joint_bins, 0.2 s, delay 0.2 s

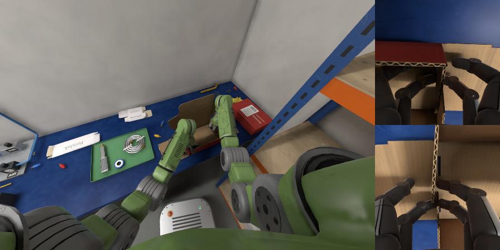R joints 11 9 43 49 132 130 16, 548 -289 29, -5 -1 -100, -28 96 1, 35, tips 18 -46 151, 18 6 141, -18 7 140, -18 -7 140. L joints -36 8 25 72 131 133 93, 446 -67 10, 1 0 -100, -28 96 0, 39, tips 18 28 131, 18 -28 130, -18 -7 139, -18 7 139. Torso joints 695. Base. Head -10 54. Camera 104 -13 753, 58 -10 -81, -17 -99 0

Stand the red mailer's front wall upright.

128 128 128 128 128 128 128 0 128 138 125 128 128 128 128 128 128 128 128 128 128 128 128 128 128 128 128 80 128 128 128 128 128 128 128 128 128 128 128 128 128 128 128 128 128 128
